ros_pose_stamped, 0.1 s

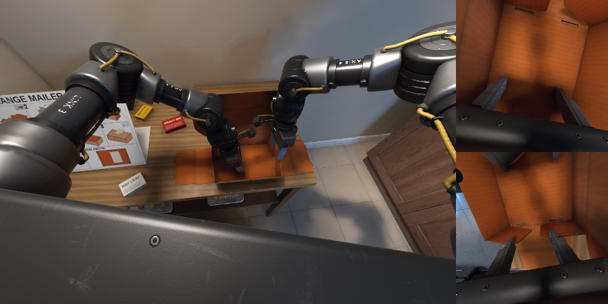R 482 -116 888, -15 -6 -99, 94 29 -16, 60. L 456 11 817, 8 -34 -94, -97 -24 0, 85. Base. Head 8 60. Camera 112 12 1473, 49 7 -87, 14 -99 0
right_pose: {position: {x: 0.4822, y: -0.1165, z: 0.8878}, orientation: {x: -0.592, y: -0.802, z: 0.066, w: 0.043}}
right_gripper: {position: 0.0602}
left_pose: {position: {x: 0.4559, y: 0.0110, z: 0.8173}, orientation: {x: 0.776, y: -0.606, z: 0.140, w: 0.109}}
left_gripper: {position: 0.0848}
base: {forward: 0.0000, left: 0.0000, turn_left: 0.000}
head: {pan: 0.145, tilt: 1.052}

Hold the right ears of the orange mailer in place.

right_pose: {position: {x: 0.4888, y: -0.1168, z: 0.8748}, orientation: {x: -0.594, y: -0.804, z: 0.011, w: 0.006}}
right_gripper: {position: 0.0392}
left_pose: {position: {x: 0.4563, y: 0.0100, z: 0.8022}, orientation: {x: 0.778, y: -0.604, z: 0.136, w: 0.107}}
left_gripper: {position: 0.0850}
base: {forward: -0.0001, left: 0.0000, turn_left: 0.000}
head: {pan: 0.143, tilt: 1.051}
